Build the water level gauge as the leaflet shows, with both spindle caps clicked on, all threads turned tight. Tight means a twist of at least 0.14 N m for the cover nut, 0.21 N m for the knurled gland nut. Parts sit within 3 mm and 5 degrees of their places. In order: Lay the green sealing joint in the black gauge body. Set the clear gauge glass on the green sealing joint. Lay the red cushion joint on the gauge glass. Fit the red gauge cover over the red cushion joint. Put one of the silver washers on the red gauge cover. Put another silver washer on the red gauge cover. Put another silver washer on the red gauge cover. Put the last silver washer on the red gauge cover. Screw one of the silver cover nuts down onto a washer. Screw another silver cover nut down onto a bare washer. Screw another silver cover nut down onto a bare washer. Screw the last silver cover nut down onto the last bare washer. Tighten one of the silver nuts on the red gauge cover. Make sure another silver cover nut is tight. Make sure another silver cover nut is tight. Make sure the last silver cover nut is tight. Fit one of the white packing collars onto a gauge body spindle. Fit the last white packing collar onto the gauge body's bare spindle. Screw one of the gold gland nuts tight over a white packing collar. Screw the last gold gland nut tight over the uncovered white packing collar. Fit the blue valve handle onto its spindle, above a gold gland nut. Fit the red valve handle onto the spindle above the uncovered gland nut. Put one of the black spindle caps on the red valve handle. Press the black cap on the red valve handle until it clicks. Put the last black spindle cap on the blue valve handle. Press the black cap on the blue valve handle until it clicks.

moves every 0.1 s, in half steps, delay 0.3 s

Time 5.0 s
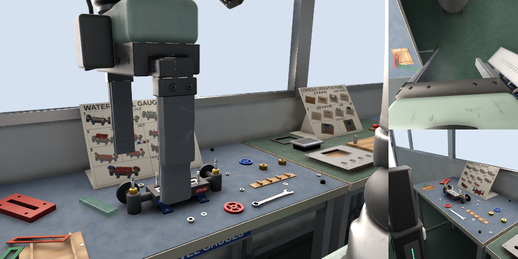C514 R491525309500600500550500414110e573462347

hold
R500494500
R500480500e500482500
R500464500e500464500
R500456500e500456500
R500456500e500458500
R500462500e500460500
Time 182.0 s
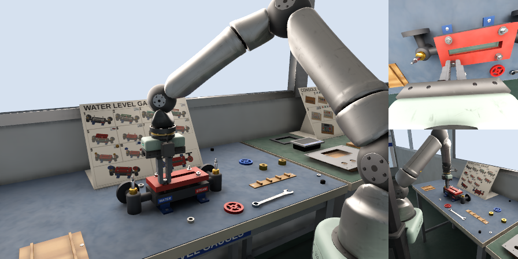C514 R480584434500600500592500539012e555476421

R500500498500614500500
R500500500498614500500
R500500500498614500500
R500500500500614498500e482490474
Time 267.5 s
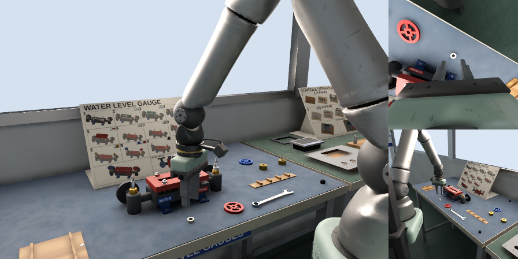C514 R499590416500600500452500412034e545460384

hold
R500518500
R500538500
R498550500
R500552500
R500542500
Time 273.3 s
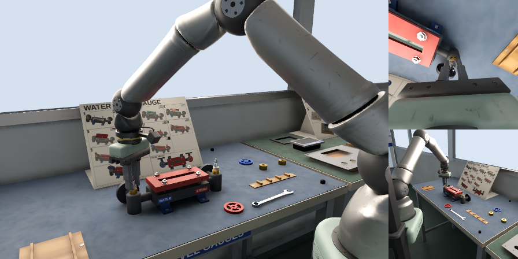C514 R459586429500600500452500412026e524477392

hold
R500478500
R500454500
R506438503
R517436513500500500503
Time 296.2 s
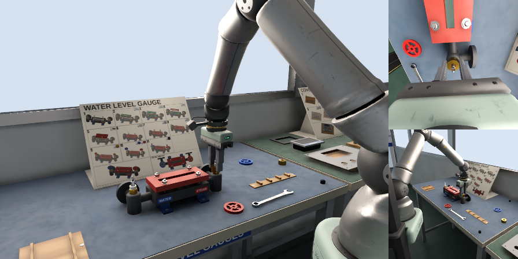C514 R519587464500600500457500590028e534471395

R500498500500570500500
R500498500500550498510
R500498500500526498500
R500498500500508500500
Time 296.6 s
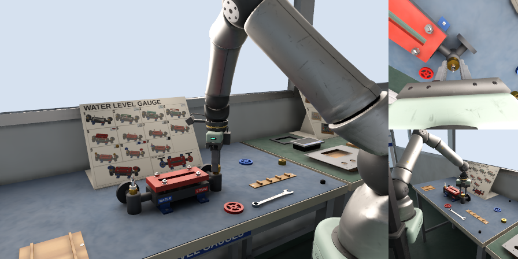C514 R519587464500600500529500596028e527474391

hold
R500502500500494500500
R500500500500466500500
R502500500500432500500
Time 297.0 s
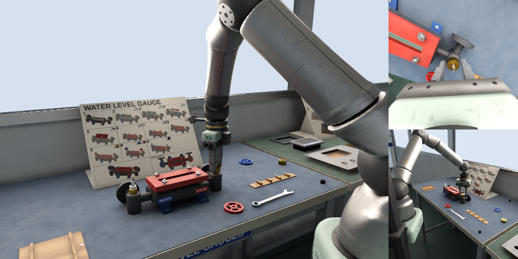C514 R519586464500600500546500589038e525476390

R502500500500406500500
R500500500500392500500
R500500500500386500500
R500500500500386500500
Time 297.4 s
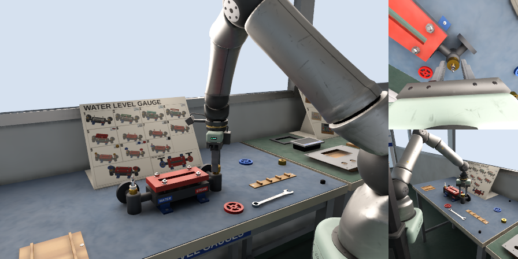C514 R519587464500600500511500599038e527474391

R500500500500386500500
R500500500500384500500
R500500500500386500500
R500498500500386500500
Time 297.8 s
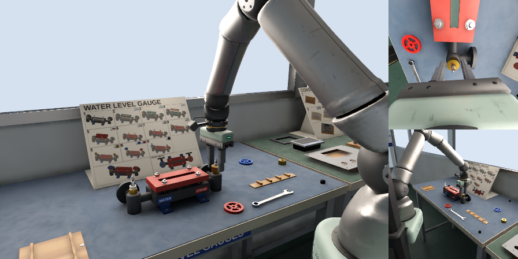C514 R519587464500600500431500573038e535470396

R500500500500386500500
R500500500498384500500
R500500500500384500500
R500500500500386500500
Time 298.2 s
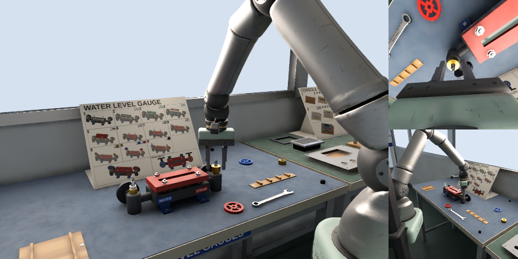C514 R519586464500600500400500493038e543468400

R500500500500386500500
R500500500500386500500
R500500498500386500500
R500500500500386500500
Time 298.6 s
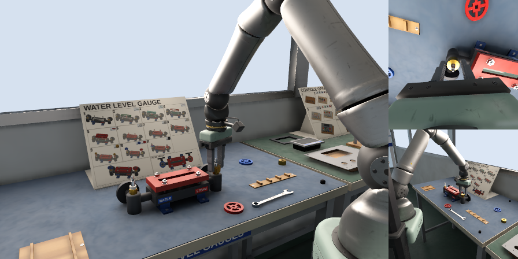C514 R519586464500600500442500418038e549467405

R500500500500386500500
R500500500500386500500
R500500500500384500500
R500500500500386500500
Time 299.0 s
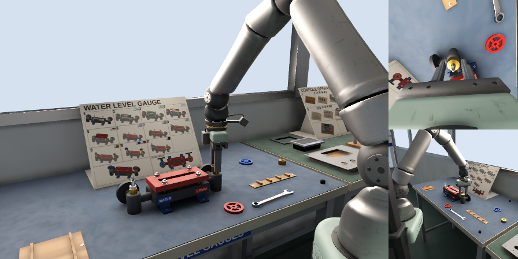C514 R519586464500600500526500403038e556466409

R500500500500398500500
R500500500500412500500
R500500500500430500500
R500500500500450500462
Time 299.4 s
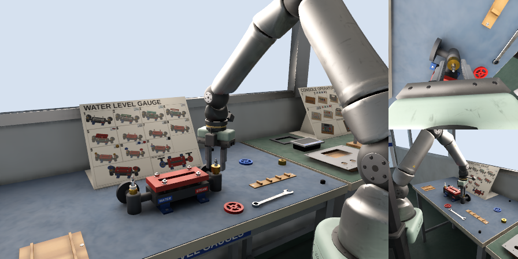C514 R519586464500600500591500458038e562467413

R500500500500474500500
R500500500500492500500
hold
hold
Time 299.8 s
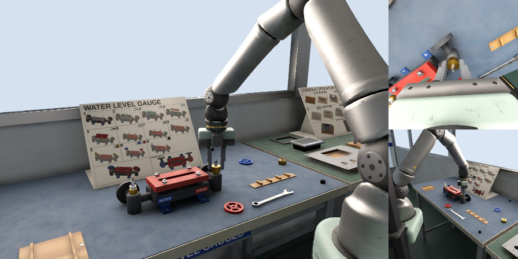C514 R519586464500600500600500504029e566468416

hold
R500500500500534500500
R500500500500570500500
R500500500500592500500
R500500500500606500500
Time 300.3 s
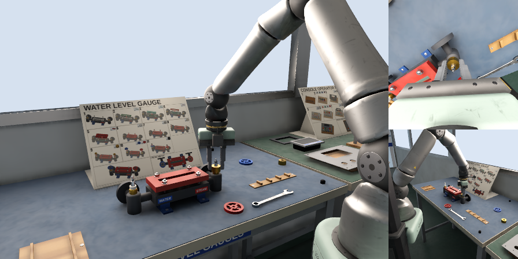C514 R519586464500600500600500502029e567468416

R500500500500612500500
R500500500500612500500
R500500500500612500500
R500500500500612500500
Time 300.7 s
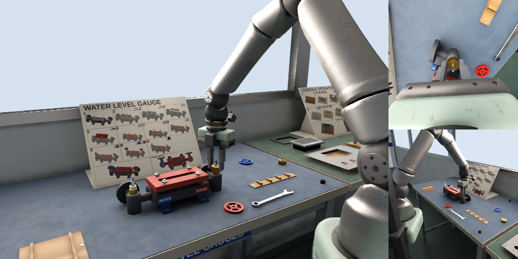C514 R519586464500600500575500434029e562467413

R500500500500612500500
R500500500500612498500
R500500500500612498500
R500500500500612500500
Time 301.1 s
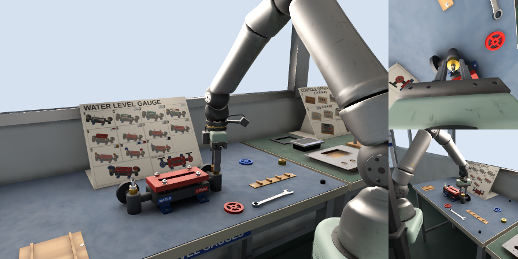C514 R519586464500600500499500400029e556466408

R500500500500612500500
R500500500500612500500
R500500500500612500500
R500500500500610498500
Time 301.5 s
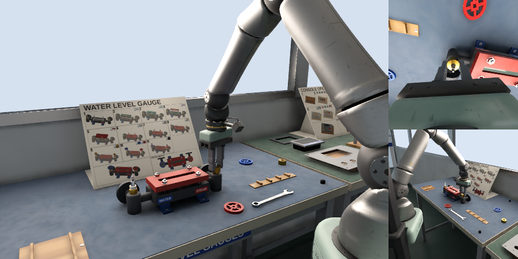C514 R519587464500600500423500436029e549467404

R500500500500600498500
R500498500500586500500
R500498500500564500500
R500498500500544500500
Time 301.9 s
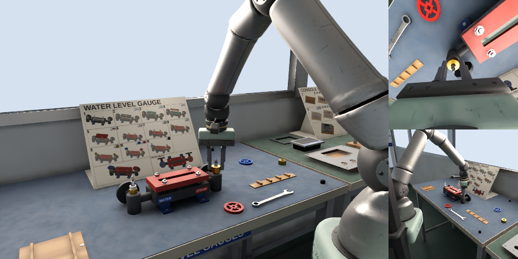C514 R519587464500600500401500515029e542468400

R500498500500536500500
R500498500500536500500
R500498500500538500500
R500500500500538500500
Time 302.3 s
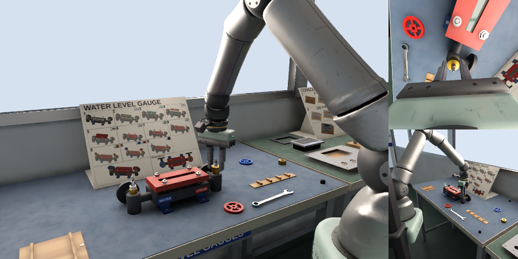C514 R519587464500600500417500556029e538469398

R500500500500536500500
R500500500500536500500
R500500500500534498500
R500500500500532500500
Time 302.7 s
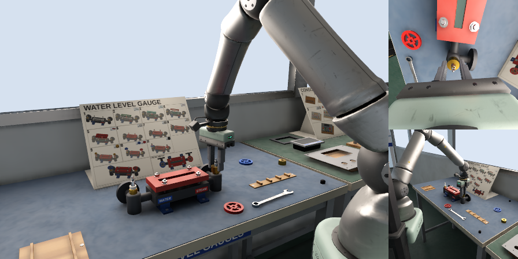C514 R519586464500600500435500576029e536470396

R500500500500532500500
R500500500500526500500
R500500500500516500500
hold
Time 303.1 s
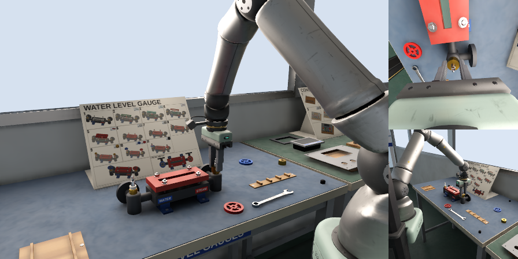C514 R519586464500600500456500590029e534471395

hold
R500500500500502500510
R500500500500502500509
hold
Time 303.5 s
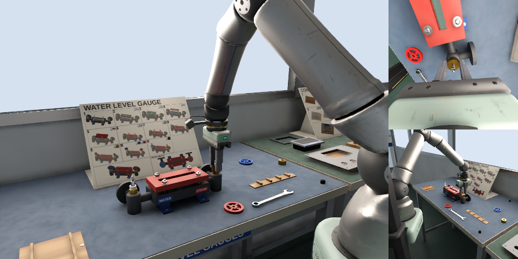C514 R519586464500600500464500593029e533471394

hold
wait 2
Re510496505
Re525490514
Re534486521
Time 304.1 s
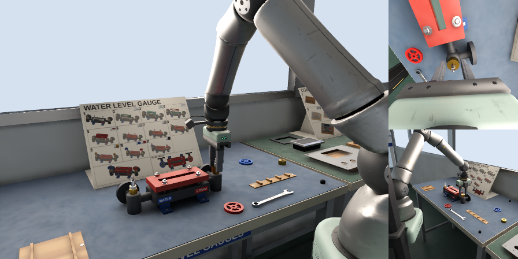C514 R519586464500600500465500594038e533471394

Re536486523
Re536488521
Re534490519
hold
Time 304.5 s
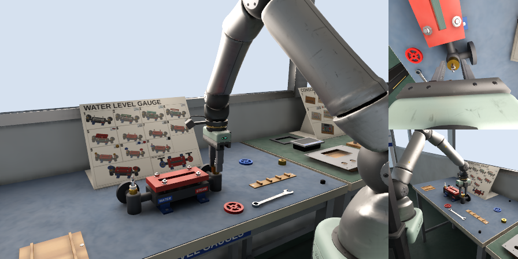C514 R519586464500600500465500594038e537469397

hold
hold
R504480504500496500500
R515460511500492500500
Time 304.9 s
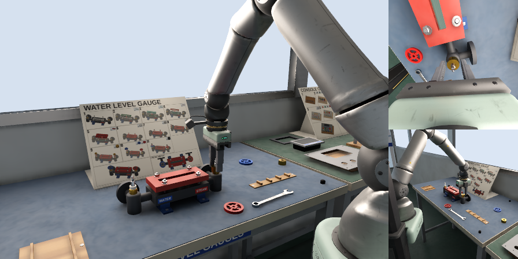C514 R519586464500600500465500594038e543468401

R539456531500480500500
R563464551500464500503e546490522
R582482565500454500500
R593498570500450500500
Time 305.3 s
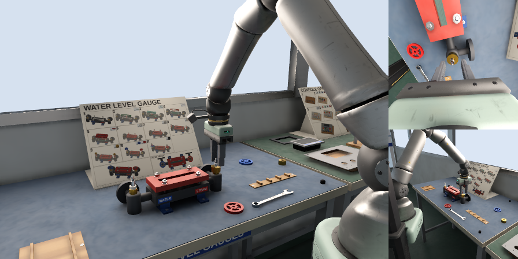C514 R521581465500600500460500592038e546466400

R595506574500448500500
R595508574500446500500
R595510574500446500500
R595512574500446500503
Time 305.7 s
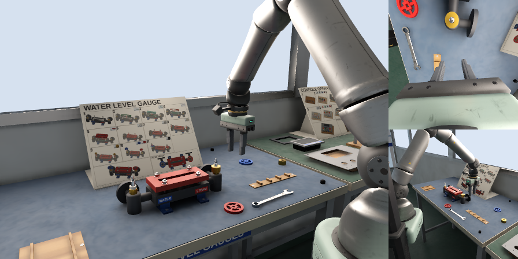C514 R540578480500600500431500572041e555465407

R595510572500446500500
R595510574502446500500
R595512574502446500500
R593512572500448500500
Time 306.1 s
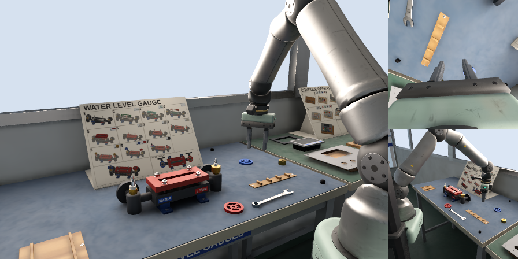C514 R561580496500600499407500538044e566471419

R584516565500454500500
R571520554502460500500
R547524536502472500500
R524526518500486500500
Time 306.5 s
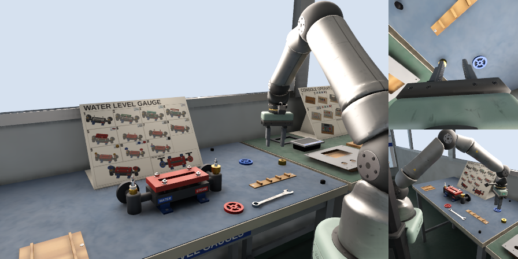C514 R582582512500600499400500499044e578480431

R507516507
R502504502
hold
hold
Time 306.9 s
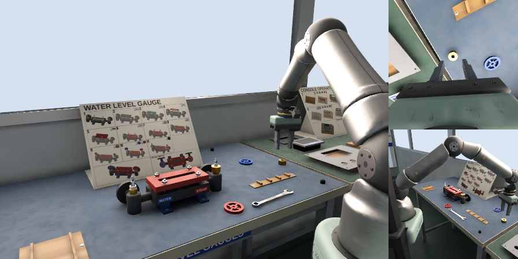C514 R591588519500600499402499481044e585488438

hold
R500500500
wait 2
R500520500
R498542502
R498556502
R500558500
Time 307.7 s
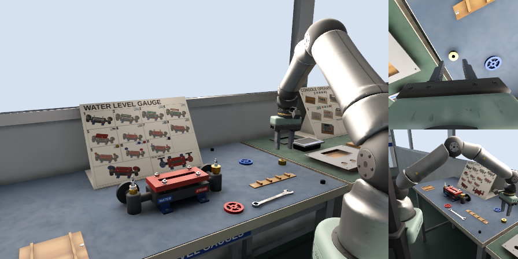C514 R591588519500600500402500481044e585488439

R500548500
R500530500
R500512500
hold
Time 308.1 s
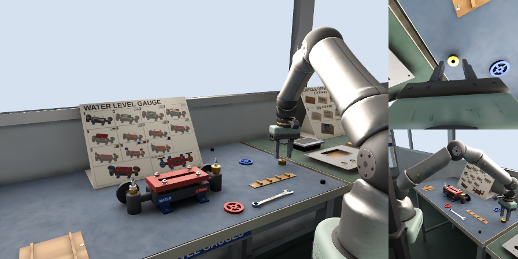C514 R591599519500600500402500481044e585494442

hold
R500500500500498500460
R500500500500498500460
R500500500500500500467
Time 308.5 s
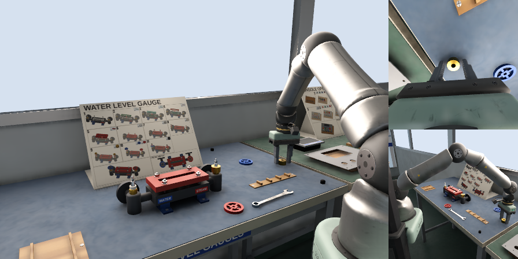C514 R591603519500600500402500481044e585496443

hold
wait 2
R500476500
R498450498
R493420495502496500500e503456472
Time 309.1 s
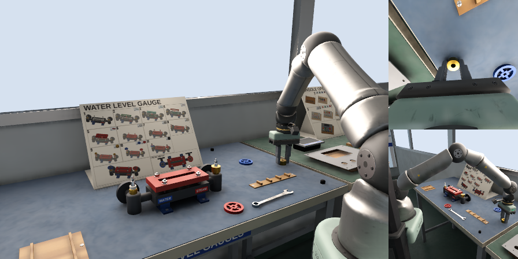C514 R591603519500600500402500480028e585496443

R483404487500488500500e501446464
R461402473500474500500e490438455
R436416458500458500500e481438449
R417444443498444498500e477444448
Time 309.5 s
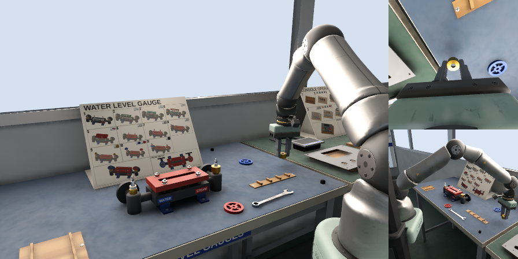C514 R590593519500600500402500479028e585490440

R406470436498436498500
R400486433500434500500
R399492431500434502500
R399496431500432500500
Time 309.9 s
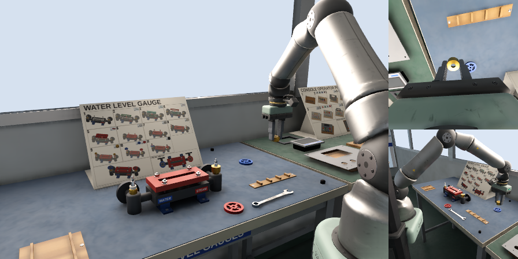C514 R577575510500600500413500451028e582476429

R397496431498432500500
R399494431498434500500
R402494433500434500500
R400496433500432500500
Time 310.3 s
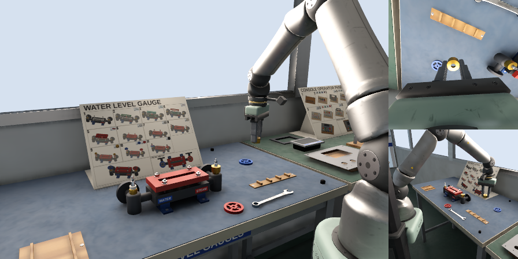C514 R555573495500600501449501414028e577468419

R399494431500432500500
R399496431498434500500
R399494431498434500500
R400496433500434500500
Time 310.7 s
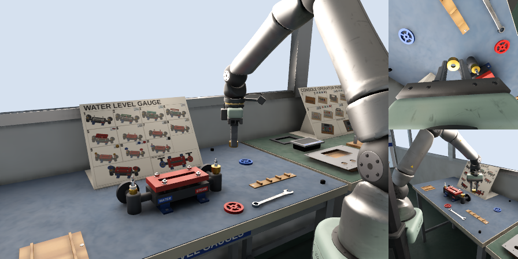C514 R532571480500600500499500400028e571465413

R399494431500432502500e474506500
R399494431500434502500e472510505
R402496433500434500500
R400496433500432500500
